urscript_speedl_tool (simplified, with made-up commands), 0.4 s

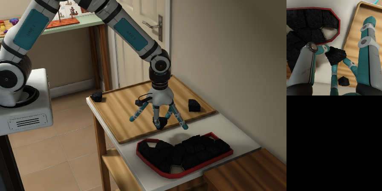R 44 750 1041, 1 100 1, 28 -1 96, 53, tips 0 -34 147, 105 -34 136, 20 28 146, -20 28 147, -105 -35 136. Base. Camera 849, -2 52 85, 100 3 0

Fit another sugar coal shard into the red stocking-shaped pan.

speedl(in_tool([0.040, -0.109, 0.001, 0.00, 0.00, -0.13]), a=5)
rq_move(193)
set_thumb([0.000, 0.000, 0.000])
set_index([0.000, 0.000, 0.000])
set_middle([0.000, 0.000, 0.000])
set_ring([0.000, 0.000, 0.000])
set_little([0.000, 0.000, 0.000])
set_base([0.000, 0.000, 0.000])
